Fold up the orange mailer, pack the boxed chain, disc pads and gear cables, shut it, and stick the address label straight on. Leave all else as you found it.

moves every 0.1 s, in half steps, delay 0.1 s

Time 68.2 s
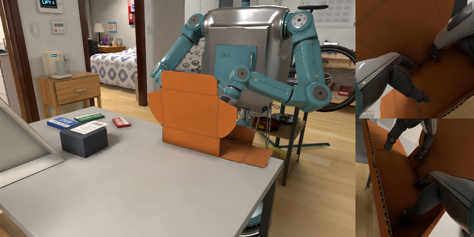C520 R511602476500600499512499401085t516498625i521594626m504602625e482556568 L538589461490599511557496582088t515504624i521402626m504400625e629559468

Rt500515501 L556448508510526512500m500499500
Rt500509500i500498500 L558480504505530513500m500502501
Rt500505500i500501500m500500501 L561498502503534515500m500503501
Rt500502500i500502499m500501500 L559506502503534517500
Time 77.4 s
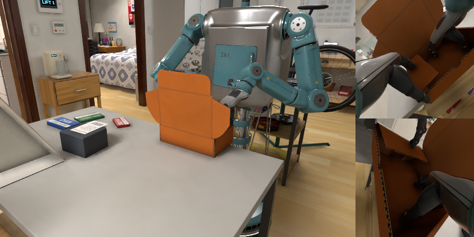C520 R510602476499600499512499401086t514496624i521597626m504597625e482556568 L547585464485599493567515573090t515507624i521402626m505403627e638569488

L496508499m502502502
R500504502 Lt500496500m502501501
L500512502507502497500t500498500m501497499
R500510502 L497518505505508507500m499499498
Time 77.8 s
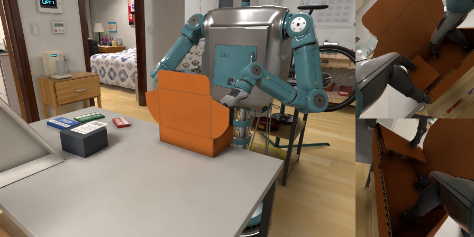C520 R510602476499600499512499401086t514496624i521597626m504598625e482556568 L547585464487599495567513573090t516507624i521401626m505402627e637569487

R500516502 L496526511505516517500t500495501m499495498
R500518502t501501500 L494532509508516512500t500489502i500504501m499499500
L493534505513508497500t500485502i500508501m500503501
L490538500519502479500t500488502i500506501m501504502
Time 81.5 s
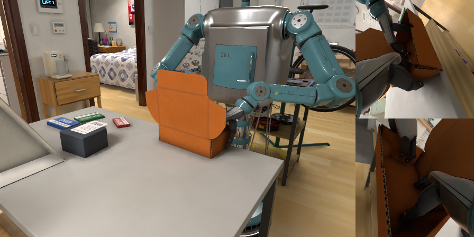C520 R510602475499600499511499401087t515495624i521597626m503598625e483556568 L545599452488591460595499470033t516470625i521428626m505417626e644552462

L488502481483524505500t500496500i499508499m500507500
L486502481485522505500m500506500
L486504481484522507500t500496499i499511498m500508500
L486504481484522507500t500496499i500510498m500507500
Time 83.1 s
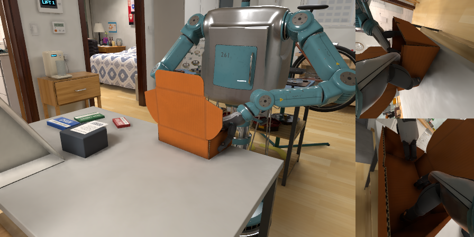C520 R510602475499600499511499401088t515495624i521597626m503598625e483556568 L540599444468580449583497444005t516458622i521439624m504438624e644547457

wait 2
Lt503480491i499511496m500506498
Lt501491496i500505498m500502499
Lt500501500i500499500m500499500
Lt500501500
Lt500501500i500498500m500498500
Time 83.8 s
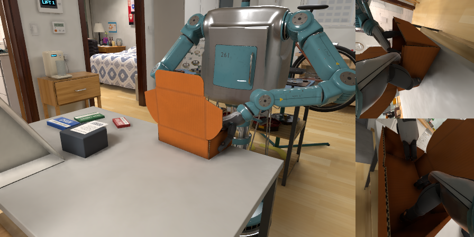C520 R510602475499600499511499401088t515495624i521597626m503598625e483556568 L540599444468580449583497444009t516461623i521438624m504436624e644547457

Lt500501500i500498500m500498500
Lt500504500i500495500m500495500
Lt499513501i500494501m500494501
Lt499514501m500496501
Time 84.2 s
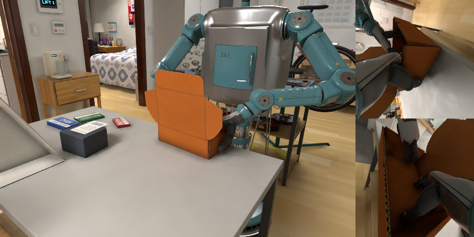C520 R510602475499600499511499401088t515495624i521597626m503598625e483556568 L539599445468580449583497444019t516466624i521433624m504432624e644547457

Lt499509501i500498501m500500501
hold
R499520506 L497502505500508500500
R499522506 L492502511500516500500
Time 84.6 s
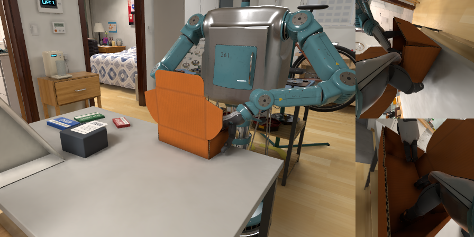C520 R510602475499600499511499401088t515495624i521597626m503598625e483556568 L539599445466580450581497442029t515475624i521431625m504431625e644546457

L488502500500514500500
L484502487
L481500482500502500500
L484500480t500497500i500501500m500501500e482490488
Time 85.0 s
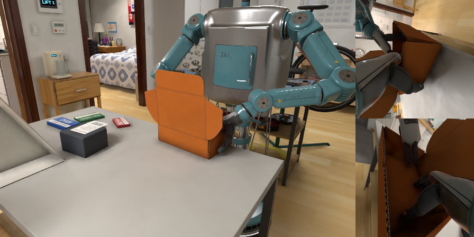C520 R510602475499600499511499401088t515494624i521597626m503597625e483556568 L536599444463579452577497437029t515475624i521431625m504432625e641544454

L491500484t500495500i500504500m500505500
L500500490i500504500
L503500495i500501500m501500500
Lt501491498i500504499m500502499
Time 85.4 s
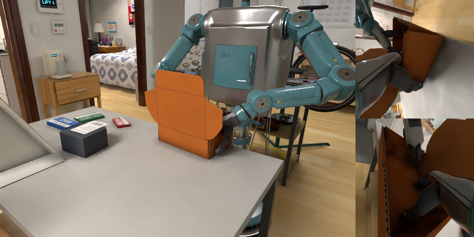C520 R510602475499600499511499401088t515494624i521597626m503597625e483556568 L535599442463579452577497437021t515471625i521435625m504435625e640543453

Lt500499500i500501500m500501500
Lt500495498i500504499m500503499
Lt501488496i500508498m500505499
Lt502477491i499515495m500509497
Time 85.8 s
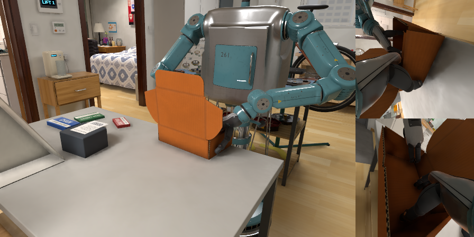C520 R510602475499600499511499401088t515494624i521597626m503597625e483556568 L536599441463579452577497437011t516465623i521440624m504438624e640543453

Lt503474489i499516494m500509497
Lt503476489i499514494m500507497
Lt503476489
Lt503475488i500514494
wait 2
R485520493500494498500 L488500491500496500500
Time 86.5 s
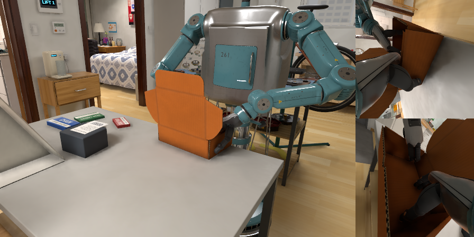C520 R510602475499600499511499401088t515494624i521597626m503597625e483556568 L536599441464579451578497437004t515461622i522443623m504442623e640543453

R472516476500490500500 L480500477500492500500
R463514464502488500500 L476500468500490500500
R465512464502488500500 L480502467498488502500
R476510479 L490504481488492510500
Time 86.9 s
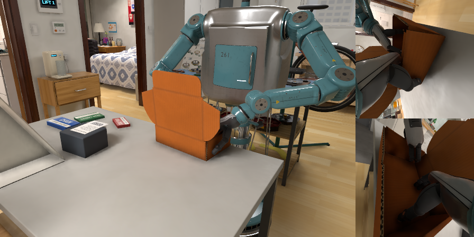C520 R505602469500600499518499402088t518493624i521597626m504594624e481553562 L532599437466579449581497441004t516461622i522443623m504442623e636544453

L499504496476498517500
L504506503474500517500t503476489i498515494m501508497
L504508501479500514500
L502512500483500511500
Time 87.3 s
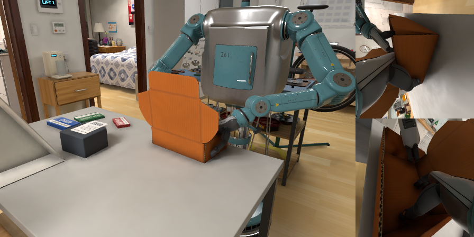C520 R504602468500600499519499402087t518494624i521597626m504595625e481552561 L532599435459567438583498444004t515461622i521443623m504441624e639550459

L502518500484500509500t502481492i499511495m500506497
L502522500486500509500t500493498i500503499m500502499
Lt499499499i501499500m500499500
Lt499500499i501498500m500498500
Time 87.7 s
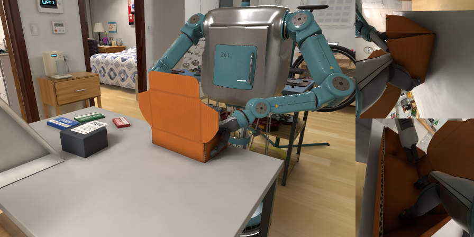C520 R504602468500600499519499402087t518494624i521597626m504596625e481552561 L531599435458563435583498445006t517463623i521443623m504442624e640551461

Lt499500499i500498500m500497500
Lt499500499i500497500m500497500
Lt499505500i500494501m500494501
Lt499508501i500493501
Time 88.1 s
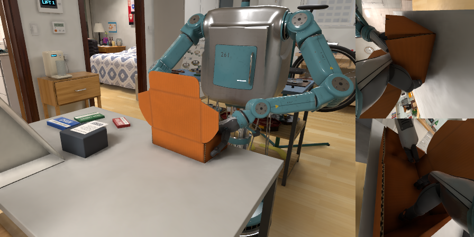C520 R504602468500600499519499402087t518494624i521597626m504596625e481552561 L531599435458563435583498444012t516466623i521440623m504438624e640552461

Lt499508502m500496501
Lt500504501i500497501
R496508501502502500500 L507520497493502503500t500504501i500497501m500496501
R492490498502516500500 L503500496503502496500i500497501m500497500
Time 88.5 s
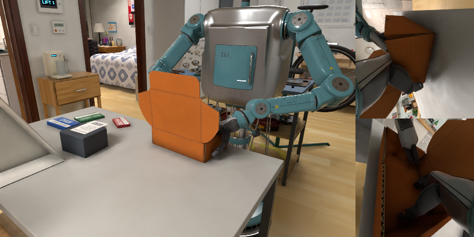C520 R504602468500600499519499402087t518494624i521597626m504596625e481552561 L531599435457562435583499444025t515473624i521433625m504433625e640551460

R488466498502528500500t498506500i500497500 L501478496515500489500m500497500
R491440494500526498500t499511501i500493501m500498501 L498452498524496484500t500504500i500496500m500496500
R495428497500516500500t500519500i500489500m500495500 L503440507533490480500t500502500i500498500m500498500
R496424497500508500500t500499500i500500499m500498500 L504436511537486477500t500506500i500494500m500494500
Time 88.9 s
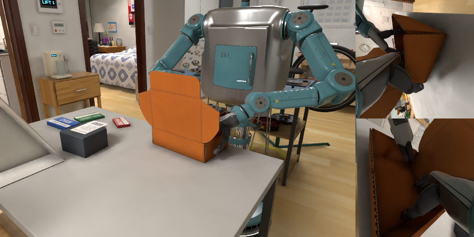C520 R502594467501600500503500400076t515503625i521592626m504596626e480551560 L532593435466575444584498446033t515477625i521429625m504429625e637544453

R497426495t500498500i500502500m500499500 L506442511535486477500
R498452498t500493499i500503500m500498500 L505462507521492486500
Rt500497499 L501486504509498496500
Rm500498500 L500500502502500498500
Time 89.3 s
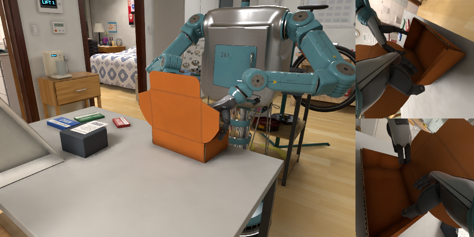C520 R501581467500600500501500400074t515504625i521592626m504593625e478548558 L533584438480589458588497452043t515482625i521424626m504424625e634539449

hold
hold
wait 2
L502500500
hold
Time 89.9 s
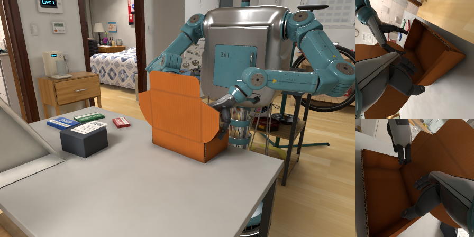C520 R501581467500600500501500400075t515502624i521591626m504592625e478548558 L533584438480589458588497452043t515482625i521424626m504424625e634539449

hold
hold
R493496515498502500500
R485492532496506501500
R482488539494508501500
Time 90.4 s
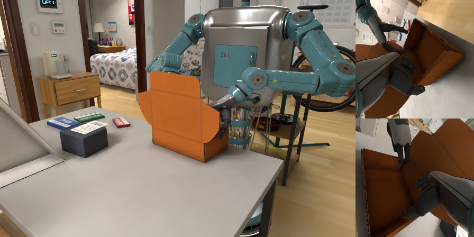C520 R500580470500600498499498400075t515502624i521591626m504592625e477549562 L533584438480589459588497452043t515482625i521424626m504424625e634539449

R484492536494506501500
R492506521496504499500
R496522507
R500526502
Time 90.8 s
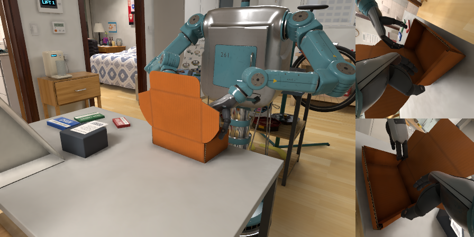C520 R498581474500600495496495400075t515502624i521591626m504592625e476550568 L533584438480589459588497452043t515482625i521424626m504424625e634539449

R500522500
R500516500
R500516500
R500518500
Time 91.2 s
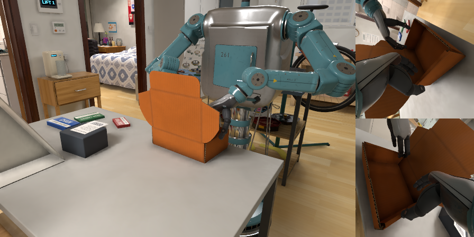C520 R498584474500600495496495400076t515501624i521591626m504592625e476551569 L533583438480589458588497452043t515482625i521424626m504424625e634539449

R500512502
R500488502t500502501
R500464502t500502501
R500464500 L500498500
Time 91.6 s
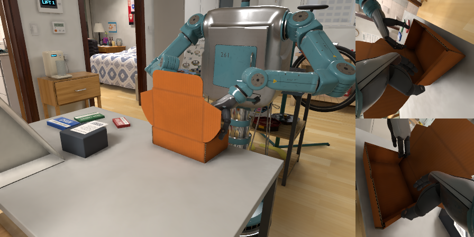C520 R498580474500600496496496400075t515502625i521591626m504592625e476550568 L533584438480589459588497452043t515482625i521424626m504424625e634539449

R502484500
R500498500
Rt500499500
R500502500
R501516496
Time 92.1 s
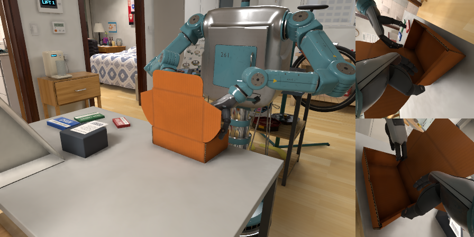C520 R498579474500600495496495400075t515502625i521591626m504592625e475549568 L533583438480589459588497452043t515482625i521424626m504424625e634539449

R501530494e504504501
R501532496
R500522498
R502518500
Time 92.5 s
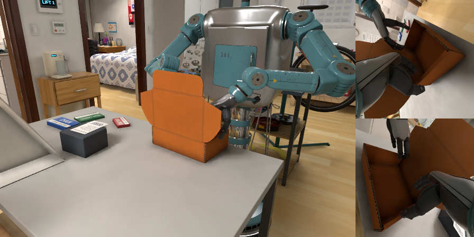C520 R498583474500600495496495400076t515501625i521591626m504592625e476550568 L533583438480589458588497452043t515482625i521424626m504424625e634539449

R500522502
R500524502t502502500
hold
Rt502503500
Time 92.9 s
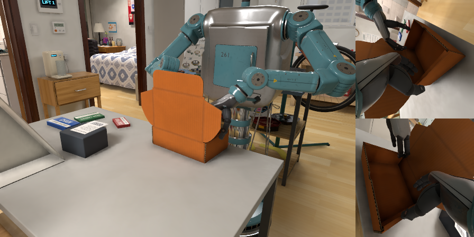C520 R498584473500600496496496400077t514500624i521591626m504592625e476550567 L534583438480589458588497452043t515482625i521424626m504424625e634539449

hold
R499514504t502504500
R499488504
R499462504
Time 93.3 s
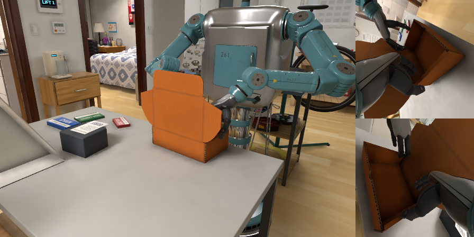C520 R498583474500600497496497400074t515503624i521591626m504592625e476550567 L533584438480589459588497452043t515482625i521424626m504424625e634539449

R500462502t501501501
R500482500t500499501
Rt499498500
hold
